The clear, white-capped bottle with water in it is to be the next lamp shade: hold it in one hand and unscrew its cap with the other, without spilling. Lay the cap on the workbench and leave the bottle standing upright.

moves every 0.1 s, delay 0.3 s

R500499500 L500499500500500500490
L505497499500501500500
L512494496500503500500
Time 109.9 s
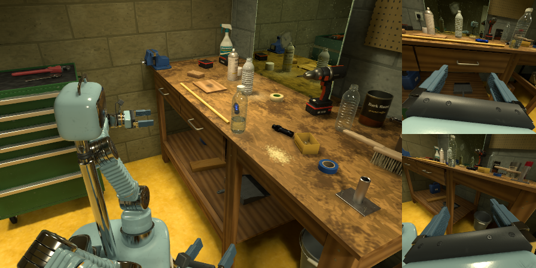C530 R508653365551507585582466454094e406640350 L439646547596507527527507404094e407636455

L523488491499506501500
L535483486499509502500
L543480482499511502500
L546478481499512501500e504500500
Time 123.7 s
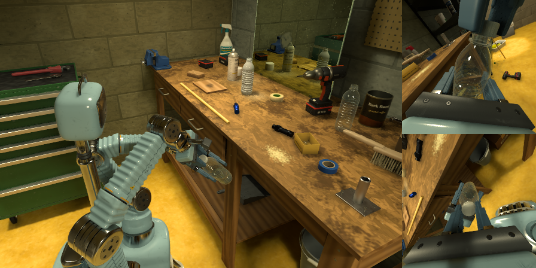C530 R500632433546577544500550413030e433634357 L516649437574515434442564450059e395638458

R499499501497495496500
R499499501500499499500
hold
hold
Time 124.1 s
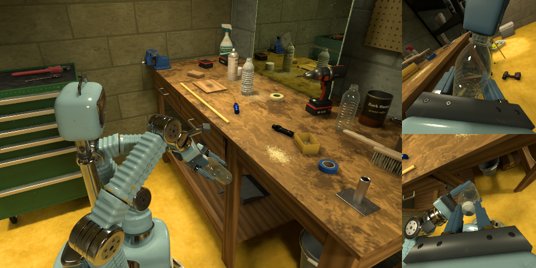C530 R500632433547577544541525412030e434634357 L516649437574515434442564450059e395638458

R500498501500500500514
R500497501500501499500 L499498500500500501500
R502495502500502497500 L499499499497500503500
R503492502500503494500 L498498498493499505500
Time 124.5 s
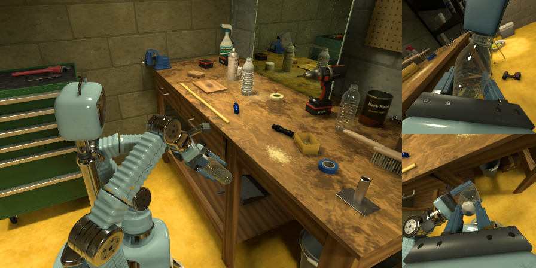C530 R500632433547577544542524413030e433634357 L516649437574515434442564450059e395638458

R505489502499504492500 L498498497490498508500
R506487502499505489500 L497497495488497510500
R508486503499506488500 L497496495487497512500e497502496
R507486503499505487500 L496495494486497512500
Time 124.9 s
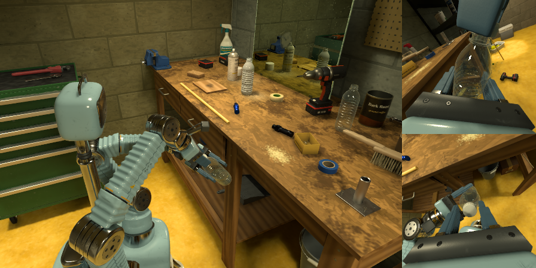C530 R502630433551575543541522412044e434634357 L516649437573515434439559447059e395638458

R507487504498504487500 L497495494486497512500
R507488504498504487500 L496494493487497512500
R508488505498503487500 L496493493487497512500
R508488504498502487500 L496492494488497512500
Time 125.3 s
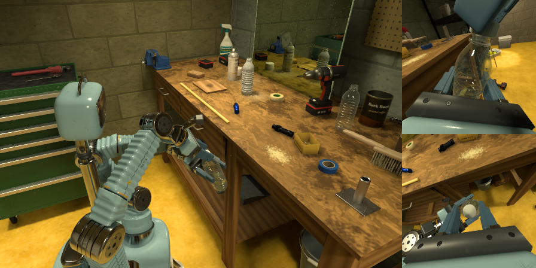C530 R505625434565566537538514408044e434634357 L515648435573516434433537435059e394639458

R506490503498501489500 L497492495490497510500e498502495
R504492503499501492480 L497493496492498508500e498502495
R502495502499500495500 L498495497495499504500
L499497500498499502500
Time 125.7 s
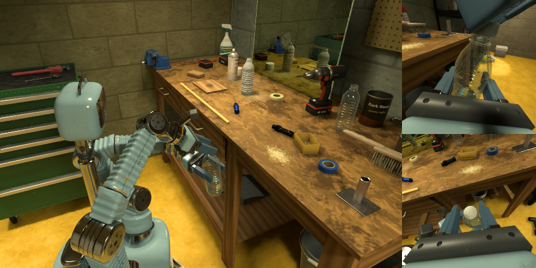C530 R508621436578554532535504406044e434634358 L514646432573517434432512428059e392639458

R500498500500500499500
hold
R500496500500500500493
R499493500500500500504
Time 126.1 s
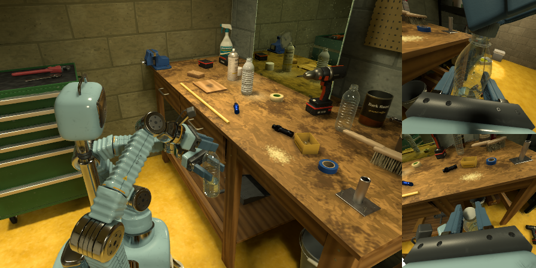C530 R510619436582548531535500406030e434634358 L513645431573518434433500425059e391640456

R499488500
R499485500
R500489500
hold
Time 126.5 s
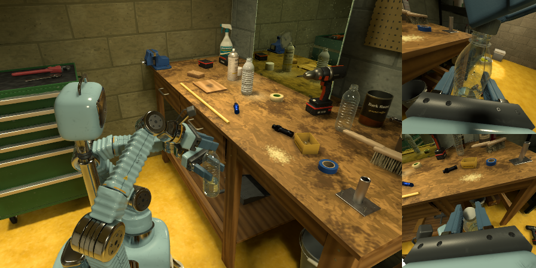C530 R510618436582548531535500406030e435634358 L513645431573518435433500425059e391640456

hold
hold
hold
hold
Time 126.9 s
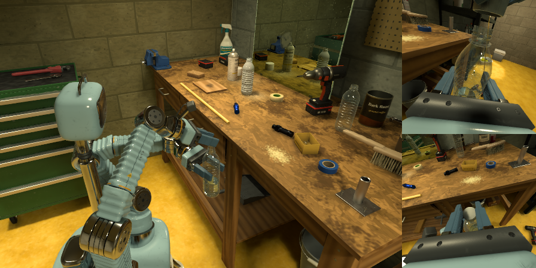C530 R510614436582548531535500406030e439634359 L513645431573518435433500425059e391640456

R506498499500501500490 L497497508
R514497497 L496494518499499500500
R526498494500502500500 L497487531499497500500
R535498491500503500500e523503503 L499480540500496500500e503497506
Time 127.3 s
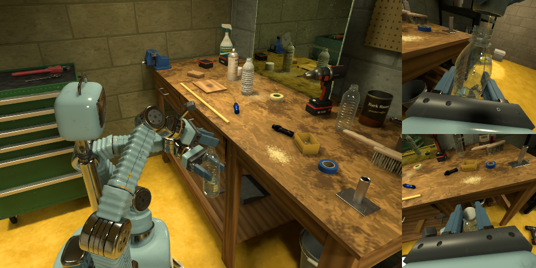C530 R510614436582548531535500406030e439634359 L513645431573518435433500425059e391640456

R542499490500504500500 L504472543500496500500e510495507
R546501488500505500500 L509466541500495500500e516492509
R545502489500504499500 L513461537500495500500e520490512
R544503489500504499500 L516459534500495499500e523490514
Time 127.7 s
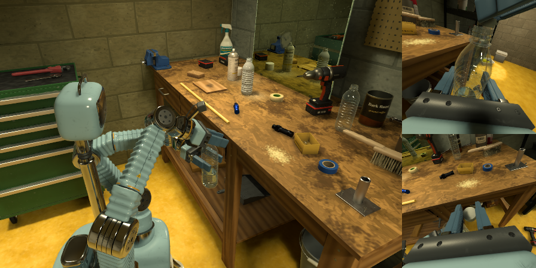C530 R520614434583548528532500405030e445634360 L512640442576517437436500423059e391639459

R545506489500504499500 L519458532500495499500e527490516
R545508490500504499500 L521459532500495499500e529490518
R544510489500504499500 L522462534500495499500e531491522
R543512490500504500500 L524468536500495499500e532492525
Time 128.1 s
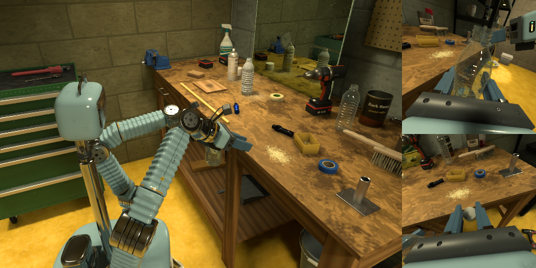C530 R539615429584549523527500404030e456637362 L518626458580518442441500419059e399636463

R542514491500505500500 L527475538499496500500e532494529
R541516491500505499500 L529482541499496500500e532496532
R537521492500503499500 L531491543500496499500
R531526493500502500500 L530498542500496499500
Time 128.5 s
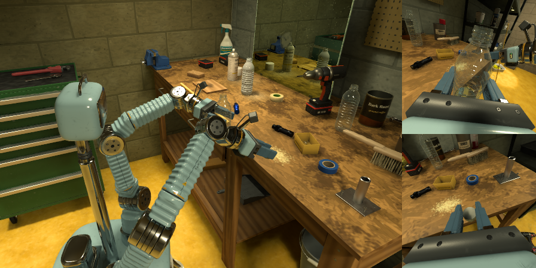C530 R558620424585549519521500402030e467640365 L528611472583518448447500415059e412632472

R519527495 L523508534
R508525497 L515515524
R501517498 L507516511
R500510499 L502513503
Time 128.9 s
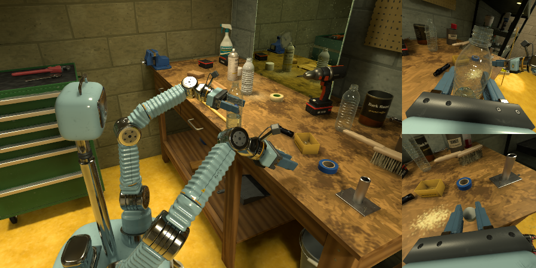C530 R574629420586548514516500401030e474644366 L541607489586518452452500412059e425631486

L500506499
L499501499
hold
hold
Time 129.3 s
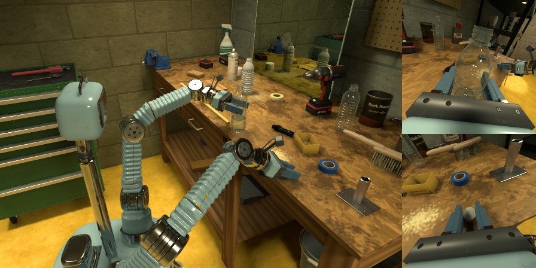C530 R576638420587548514516500401030e473644362 L546614496587517453452500412059e427632492

hold
hold
hold
L498498498
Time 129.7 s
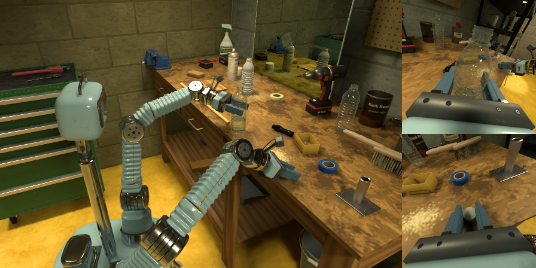C530 R576638420586548514516500401030e473644362 L546614496587518453452500412059e427632492

hold
hold
hold
R499500500500500500526 L499499500500500500535
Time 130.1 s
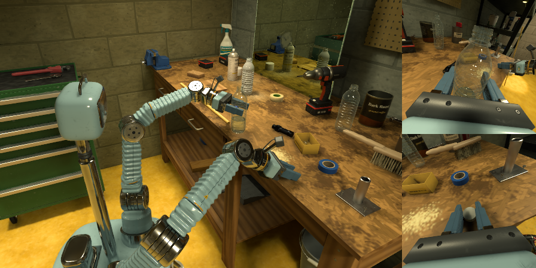C530 R576638420586548514516500401030e473644362 L546614495587518453452500412059e427632492

hold
hold
hold
hold
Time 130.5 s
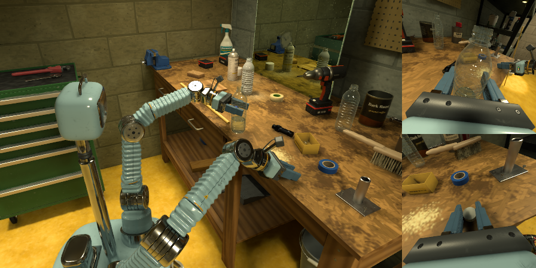C530 R576638420586548514516500401037e473644362 L546614495587518453452500412060e427632492

hold
R499497500
R497494499 L494498502
R493489499 L488498505
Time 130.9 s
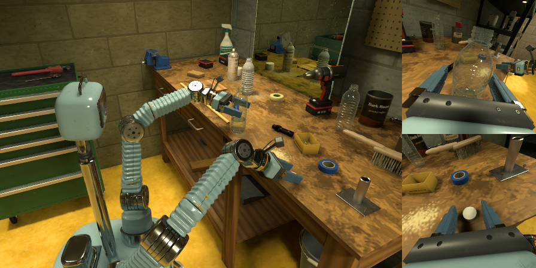C530 R576638420586548514516500401056e473644362 L546614495587518453452500412094e427632492

R488482498 L480497508
R483477497 L473496513
R476473495 L466495517
R472472494 L462495519
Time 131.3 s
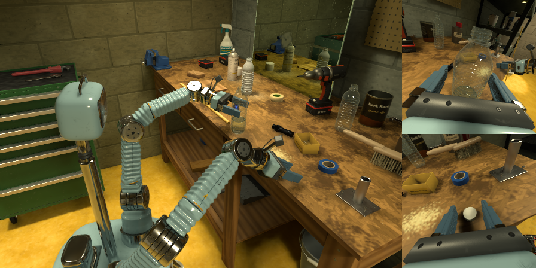C530 R575635420586548514516500401056e472643363 L543614497587518453452500412094e424631490

R472476495 L463495517e490500487
R475480496 L469496515
R481485496 L477497512
R487490497 L484497508
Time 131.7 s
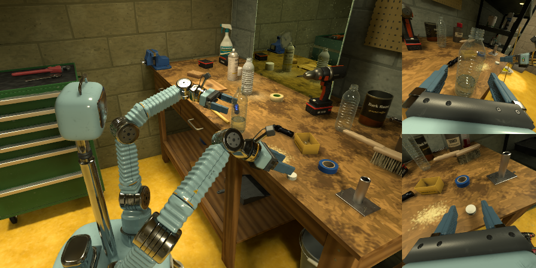C530 R566626418586548514516500401056e468641363 L531613503587517453453500412094e420631487

R493495498 L492498503
hold
hold
hold
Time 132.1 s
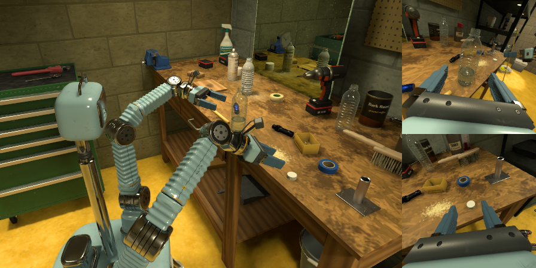C530 R558620417586548514516500401056e463639362 L521612509587518453452500412094e417631484

hold
hold
hold
hold
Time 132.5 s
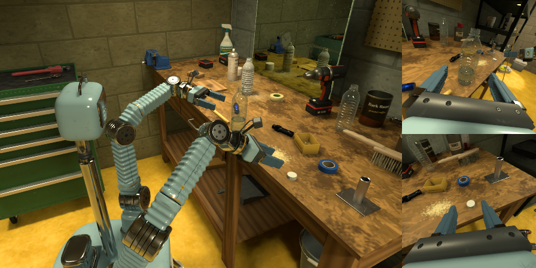C530 R558620417586548514516500401056e463639362 L521612509587518453452500412094e417631484

hold
hold
hold
hold
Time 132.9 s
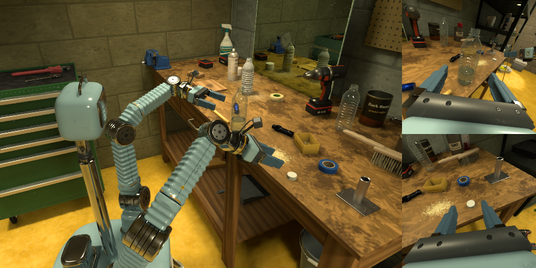C530 R558620417586548514516500401056e463639362 L521612509587518453452500412094e417631484

done
